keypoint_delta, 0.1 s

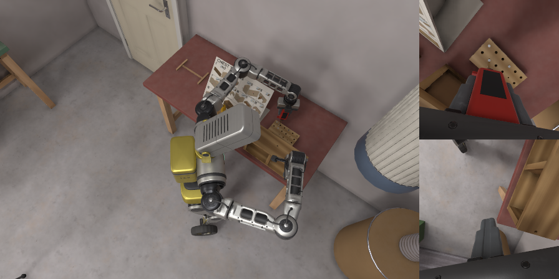R 350 1299 431, 0 100 0, 15 0 99, 0. L 404 1369 821, 0 100 0, 99 0 -15, 42. Base. Camera 1580, -2 90 43, 100 2 0

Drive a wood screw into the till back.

R500500500 L500499500490500502510500499 B500500500
